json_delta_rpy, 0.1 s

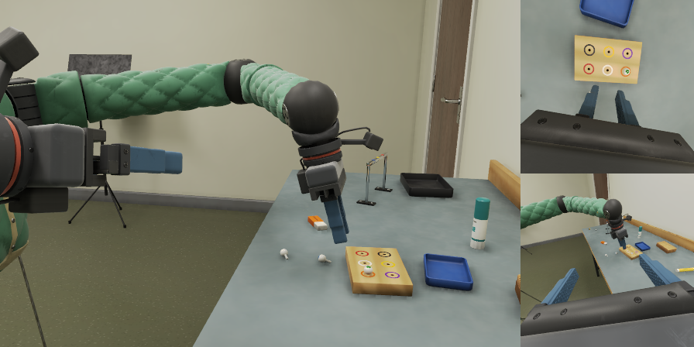R 556 -315 249, 42 87 -24, 91 -40 14, 110. L 799 -21 74, 27 -6 -96, -15 -99 2, 31. Camera 738 -768 359, -9 96 -25, 100 10 0

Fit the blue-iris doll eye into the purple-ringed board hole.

{"right": {"position": {"x": 0.0, "y": -0.1, "z": 0.0}}, "left": {"position": {"x": -5.9, "y": 5.2, "z": -0.5}, "rotation": {"roll": -0.4, "pitch": -3.6, "yaw": -0.2}, "grip": 0.31}}
